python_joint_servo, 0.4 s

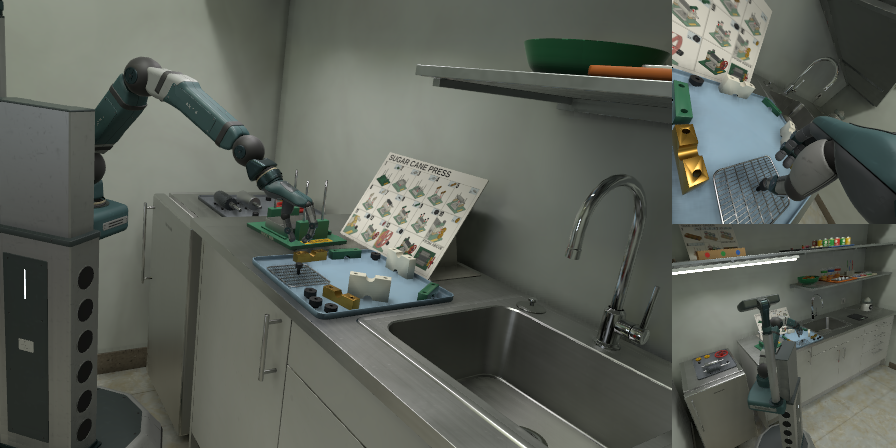R joints 101 32 87 13 0, -58 -683 1005, -4 -20 -98, -19 -96 20, 24, tips 15 27 125, 21 66 125, 4 66 125. Torso joints 571. Base. Camera -1277 -1030 1371, 95 20 -25, 24 -96 12
arm.servo_j([1.764, 0.557, 1.511, 0.227, -0.003])
arm.gripper.move(0.024)
arm.move_thumb(0.015, 0.027, 0.125)
arm.move_index(0.021, 0.066, 0.125)
arm.move_middle(0.004, 0.066, 0.125)
torso.move(0.571)
base.move(0.000, 0.000, 0.000)

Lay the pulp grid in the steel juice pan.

arm.servo_j([1.763, 0.555, 1.514, 0.226, -0.001])
base.move(0.025, -0.001, -0.042)
